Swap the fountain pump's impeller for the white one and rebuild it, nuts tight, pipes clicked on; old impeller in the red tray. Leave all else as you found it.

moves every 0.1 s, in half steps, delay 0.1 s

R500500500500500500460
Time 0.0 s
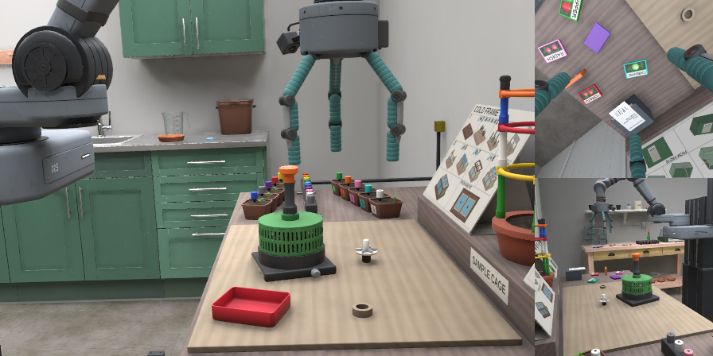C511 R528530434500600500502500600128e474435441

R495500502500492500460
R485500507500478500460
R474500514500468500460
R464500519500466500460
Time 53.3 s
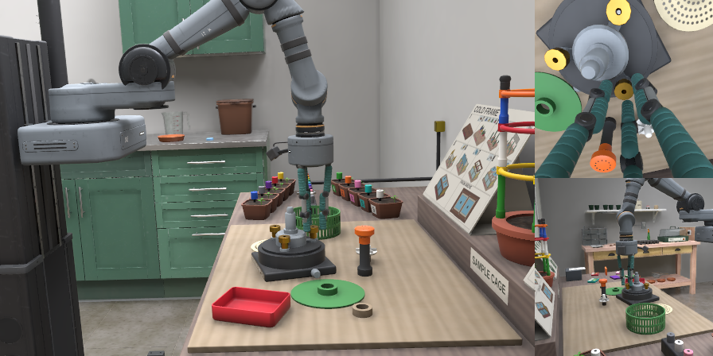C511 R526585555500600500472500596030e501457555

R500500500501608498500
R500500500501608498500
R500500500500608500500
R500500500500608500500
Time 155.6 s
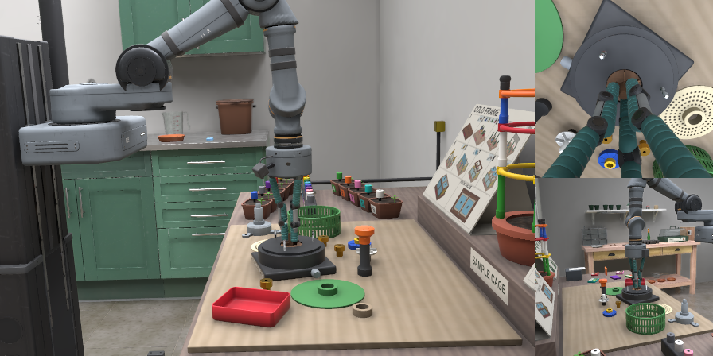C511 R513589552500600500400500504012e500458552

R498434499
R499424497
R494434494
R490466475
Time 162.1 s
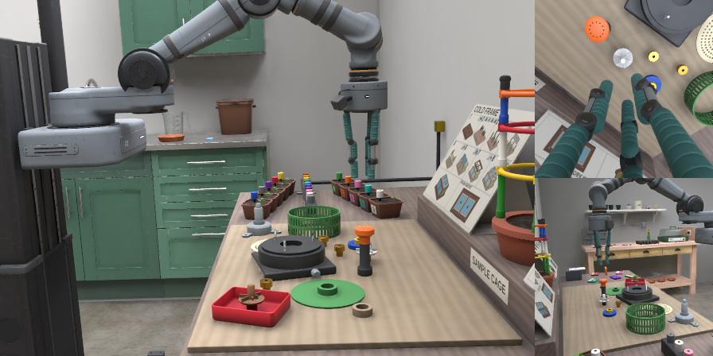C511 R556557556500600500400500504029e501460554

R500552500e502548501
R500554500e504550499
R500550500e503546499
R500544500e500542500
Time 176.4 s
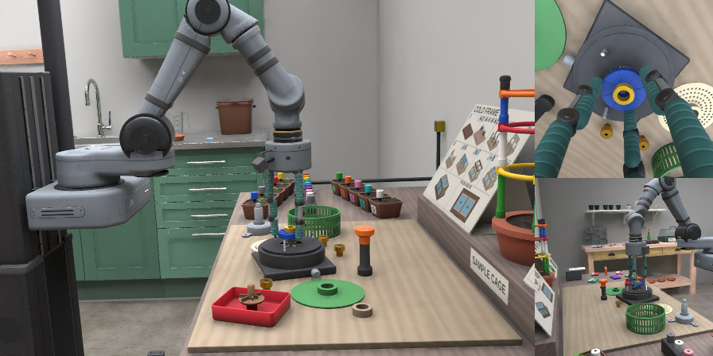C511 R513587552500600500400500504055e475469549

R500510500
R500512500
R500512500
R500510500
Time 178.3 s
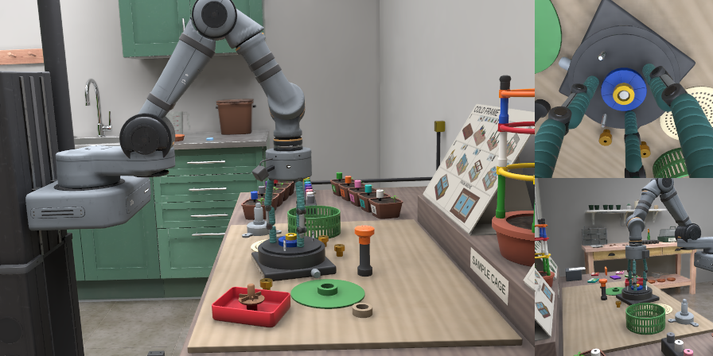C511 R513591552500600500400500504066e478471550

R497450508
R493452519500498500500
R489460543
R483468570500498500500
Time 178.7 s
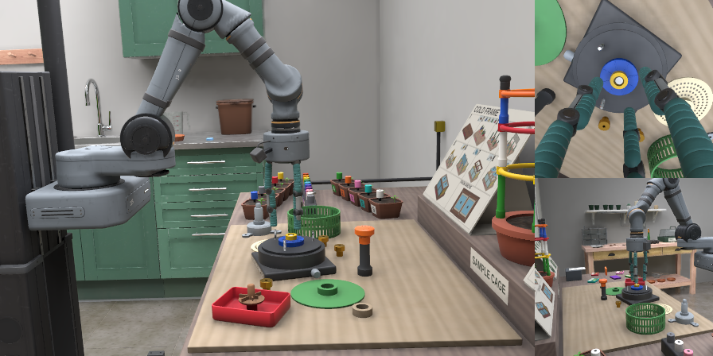C511 R512581555501600500400501503050e471467550

R476478591500498500500
R471488600500496500500
R469494604
R471498604
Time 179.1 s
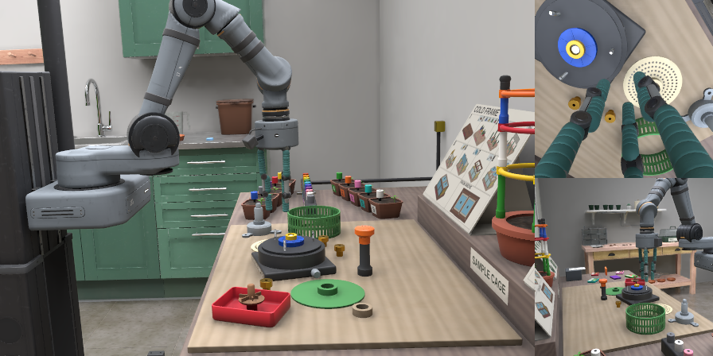C511 R507577574501600500400501501037e465464560

R471504604501498503500
R471506604
R471508604502498501500
R471510604
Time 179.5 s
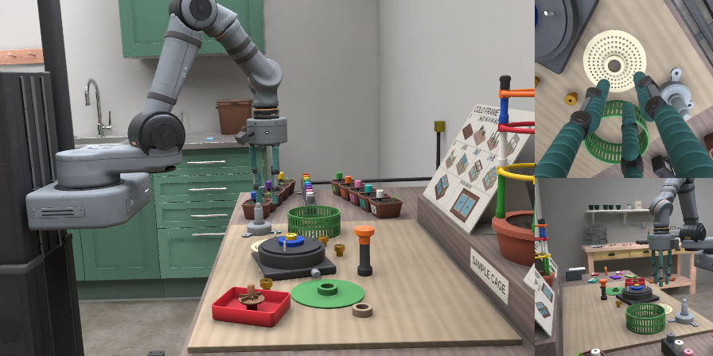C511 R501577597500600500400500500037e463464573

R472512603502496501500
R473514601
R477514583
R484514558
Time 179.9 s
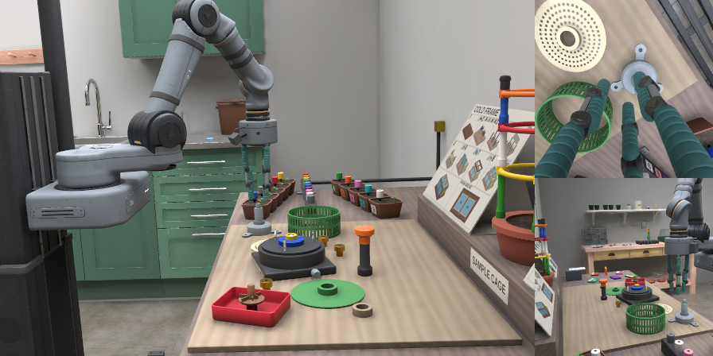C511 R495580619500600500400500498037e463467588

R491510531
R496504511
hold
hold
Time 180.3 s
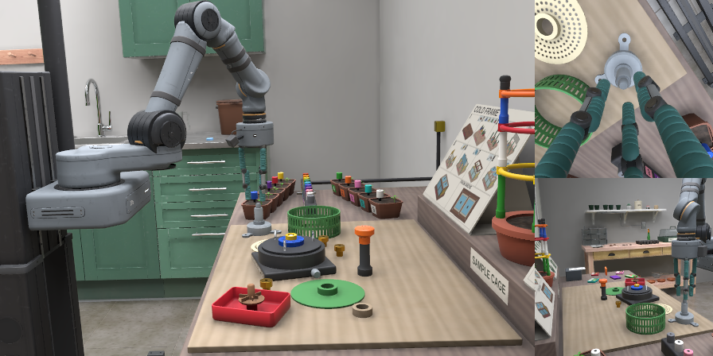C511 R493582625500600500400500498037e463468594

R503526499
R503552499498498499500
R503562499
R500554500501498498480
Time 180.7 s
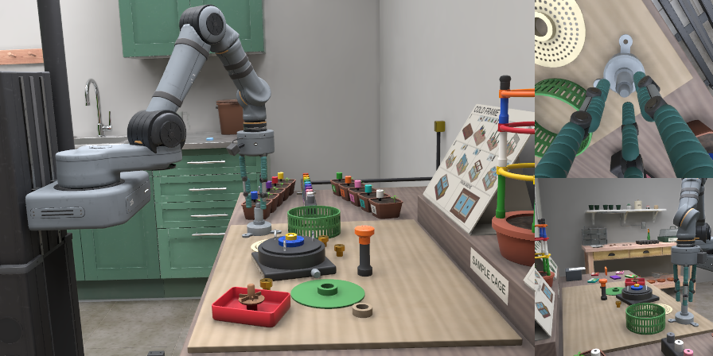C511 R494589625500600499400500497037e466470597

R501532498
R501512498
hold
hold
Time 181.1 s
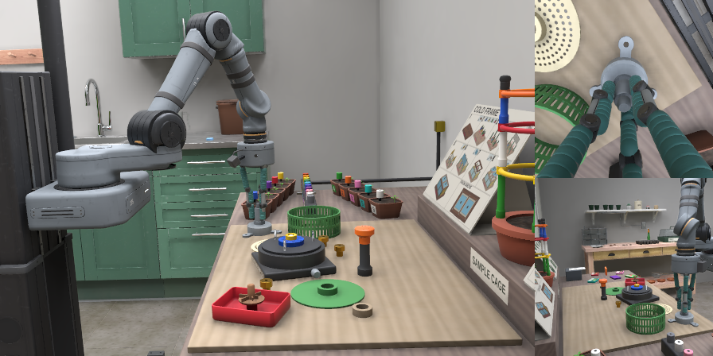C511 R494595625501600500400501497023e469474600

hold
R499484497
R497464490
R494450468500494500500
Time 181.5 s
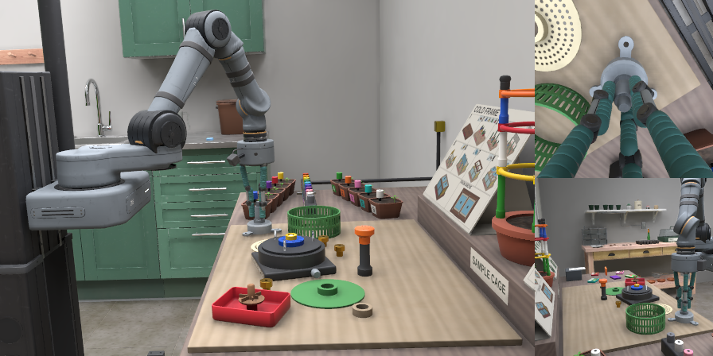C511 R494593625501600500400501497022e468473599

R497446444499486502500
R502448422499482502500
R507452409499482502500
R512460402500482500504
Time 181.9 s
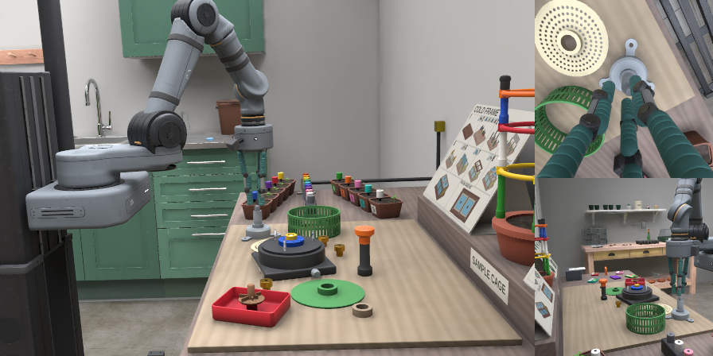C511 R493581611501600501401501486021e463466586

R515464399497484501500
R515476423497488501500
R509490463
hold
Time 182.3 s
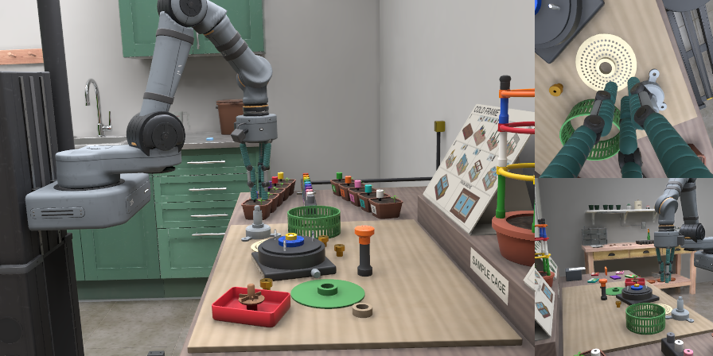C511 R496575593501600501403501476017e458462569

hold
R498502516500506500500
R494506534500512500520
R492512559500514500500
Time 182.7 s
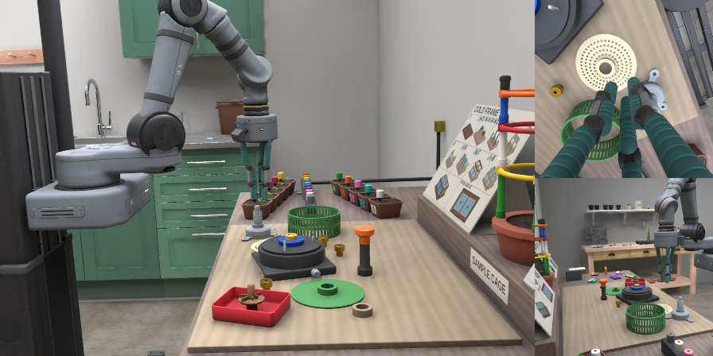C511 R496575595500600501402501479017e458462570

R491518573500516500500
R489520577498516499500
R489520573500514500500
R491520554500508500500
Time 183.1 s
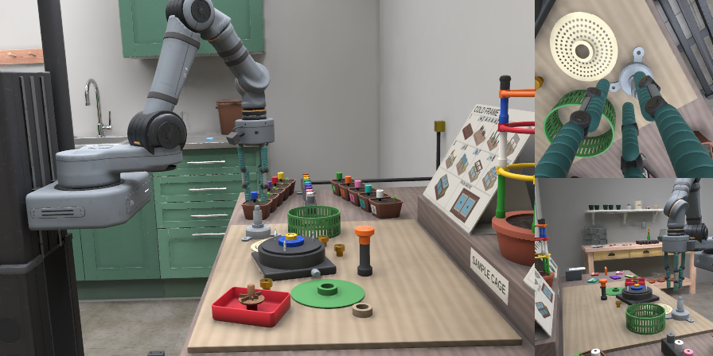C511 R494579610501600499400501490037e461464581

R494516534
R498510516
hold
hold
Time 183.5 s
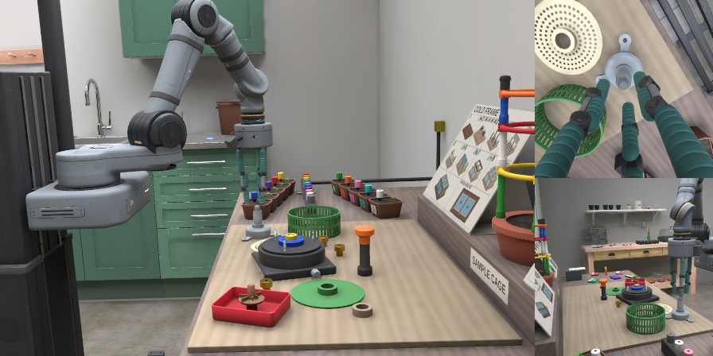C511 R493582617500600499400500493037e462467588

hold
R500526500
R500552500502500501500
R501560498
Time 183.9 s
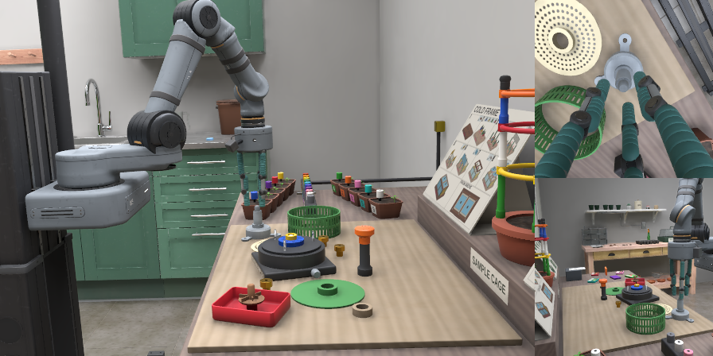C511 R493586617500600500400500493037e463467589

R501552498502498501480
R498532499
R500512500
hold
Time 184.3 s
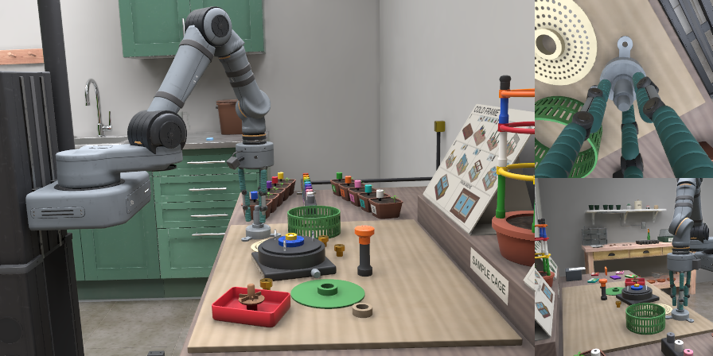C511 R493595617500600500400500492031e469472594

hold
R500500500
hold
R500500500500500500494
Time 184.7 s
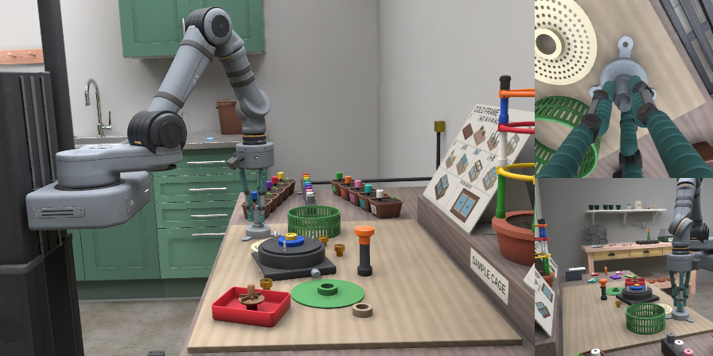C511 R493595617500600501400500492022e469472594

hold
hold
R501480496
R501458490
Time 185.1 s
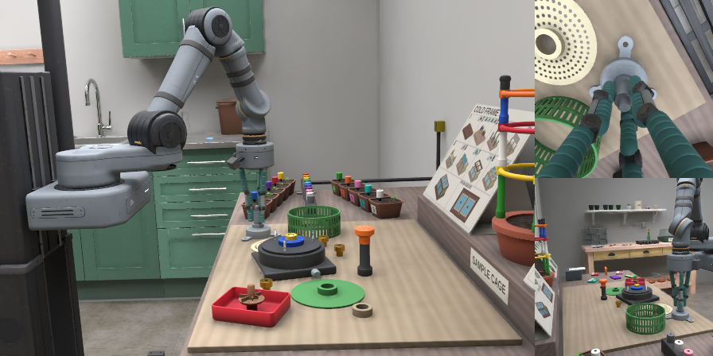C511 R493595617500600501400500492022e469472594

R510442467500494500500
R518436443500486500500
R526440420500482500500
R529446408498482499500
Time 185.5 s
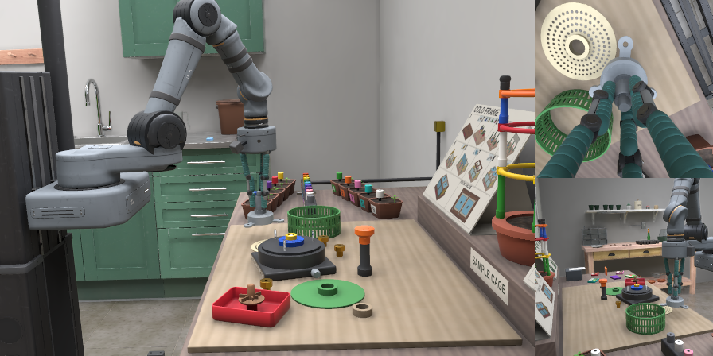C511 R496582608500600501401501485022e464466584

R528454404497482501500
R531460403497482501500
R534466400498482499500
R534470398500482500500
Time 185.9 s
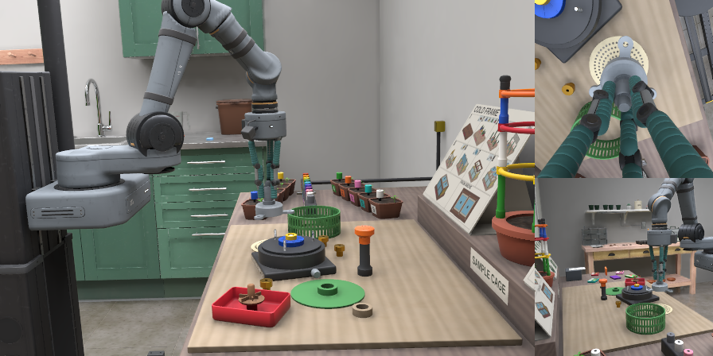C511 R502572587500600501404500471022e461463567

R533476397500482500500
R533484397498482499500
R532494399498482499500
R529506406498484499500
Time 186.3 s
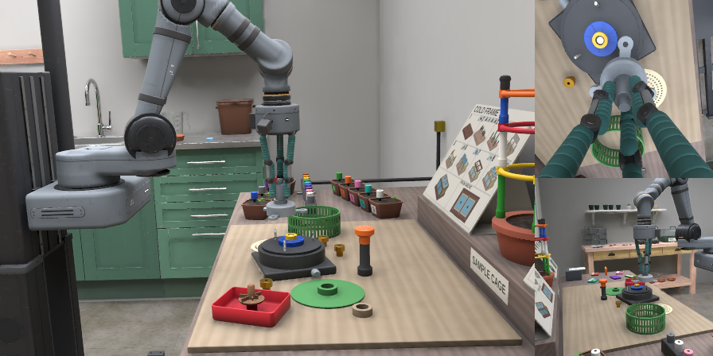C511 R509568564500600501409500459022e460462554

R522522433498490499500
R513530464
R505520487
R501506498
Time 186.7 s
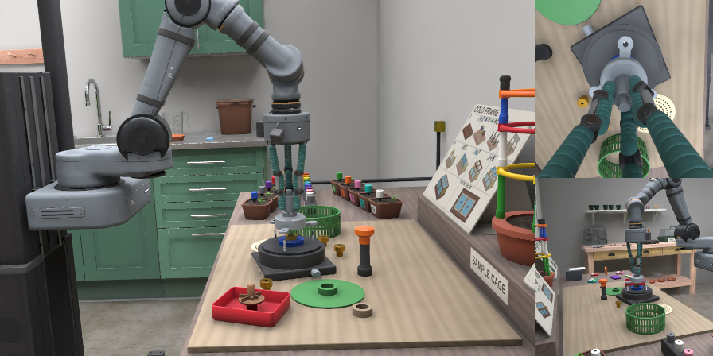C511 R513572552500600500412500453022e465464547

hold
hold
hold
R500502500500498500500
R500504500
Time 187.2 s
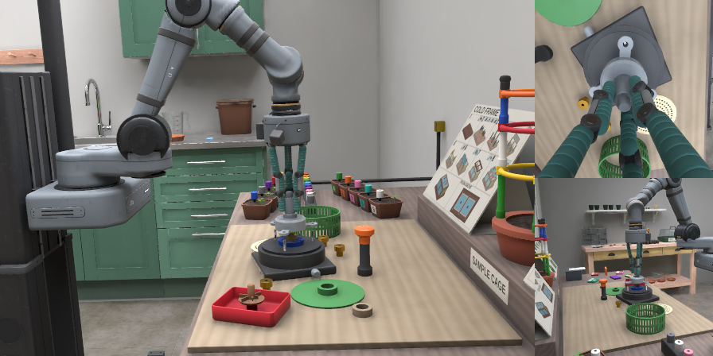C511 R513572552500600500412500453022e465465547

R500508500
R500510500
R500510500
R500510500
